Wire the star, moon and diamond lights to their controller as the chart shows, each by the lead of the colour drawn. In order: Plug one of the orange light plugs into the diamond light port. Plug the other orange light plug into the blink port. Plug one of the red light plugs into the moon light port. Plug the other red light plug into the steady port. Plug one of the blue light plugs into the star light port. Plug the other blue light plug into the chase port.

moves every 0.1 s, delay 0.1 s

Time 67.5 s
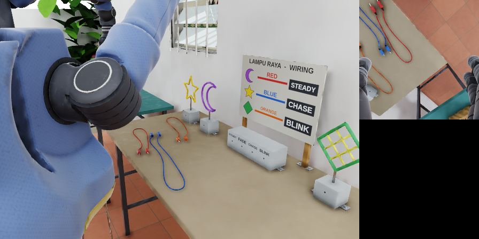C520 R421556573500600499405500531152t500408677i515590678m485590678e501447499

R499499499
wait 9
B501502495
B505508483
R498499500 B509515467
B514521452
B518525441
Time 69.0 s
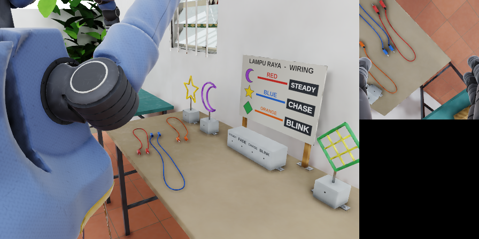C520 R427555574500600499407500536152t500408677i515590678m485590678e503447497

B520528433
B520530430
B520529432
B518526439
B514522450
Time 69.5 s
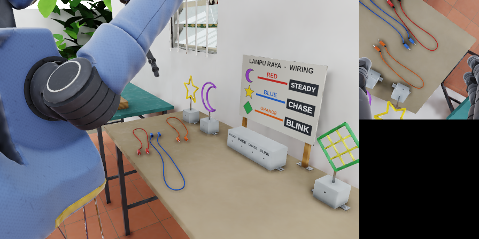C520 R457556577500600499418500557152t500408677i515590678m485590678e513448483

B510516464
B506509481
hold
hold
R499500499t500501500i500499500m500499500 B500500500
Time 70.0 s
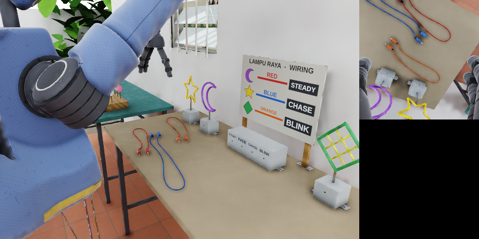C520 R471556576500600499425500566152t500408677i515590678m485590678e517447476

R502508498t500509500i500491500m500491500
R506518496500498500500t500512500i500488500m500488500
R511527493500486500500t500511500i500489500m500489500
R513531490501472501500t500509499i500490499m500490499e514510495
R511528490501461501500t500507500i500489500m500489500e511505493
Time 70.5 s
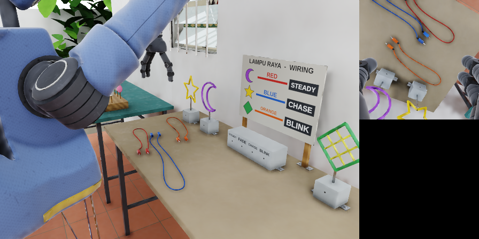C520 R474563574500600499420500560136t500420677i515579679m485579679e521451476

R509522492501456501500t500506500i500489500m500489500e506502495
R507519494501453501500t500506500i500488500m500488500e502500497
R506518495500453502500t500507500i500489500m500489500e500499498
R507517495500453502500t500507500i500489500m500489500e498498501
R507517495500453501500t500508500i500488500m500488500e495497503
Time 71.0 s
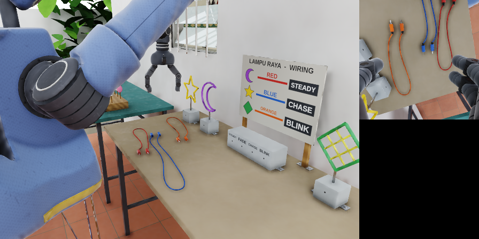C520 R480576570497600499402497483109t500430677i515562678m485562678e523451474

R506516495500453501500t500508500i500488500m500488500e491495505
R506515495499453501500t500509500i500488496m500488496
R506514495499452500500t500509500i500488490m500488490
R505515495499453500500t500510499i500488484m500488484e483493510
R505515496499453500500t500509500i500489486m500489486e480492511
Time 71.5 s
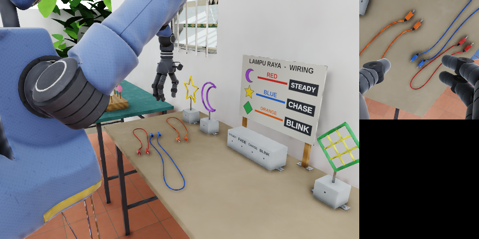C520 R484585568497600494451493413079t500442677i515543674m485543674e517447476

R505515496498453500500t500511493i500490491m500490491e478492512
R505515495498453499500t500512488i500489496m500489496e478492513
R505516495499452499500t500512485i500491499m500491499e478492512
R505515495499452499500t500512488i500495500m500495500e477492511
R506515494499453499500t500510493i500495500m500495500e477493510
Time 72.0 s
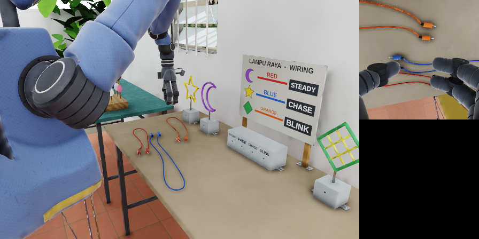C520 R488594565504599491536490407044t500460666i515527660m485527660e505442481

R506516494499453498500t500508497
R506517494499453498500t500506499
R506518494499453498500t500505500
R507519493500453498500t500503500
R507519493501456498500t500505499i500498499m500498499e517509499
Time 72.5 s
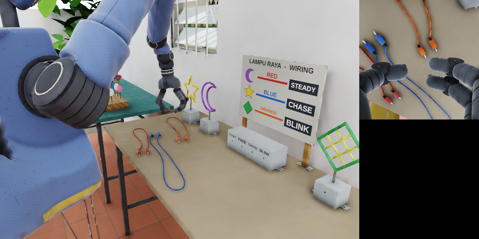C520 R492604562513599495594487470027t500472659i515522660m485522660e494438486

R507518493501461498500t500501500i500499500m500499500e544522493
R507514494500472498500t500503499i500497499m500497499e547526492
R505509496500483499500t500501500i500501500m500501500e533521494
R500503499500492499500e517512497
hold
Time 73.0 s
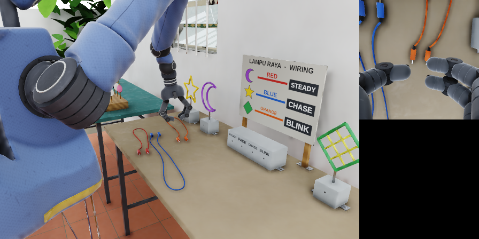C520 R497613559515599504594485530021t500476658i515520659m485520659e509446483

hold
hold
hold
hold
hold
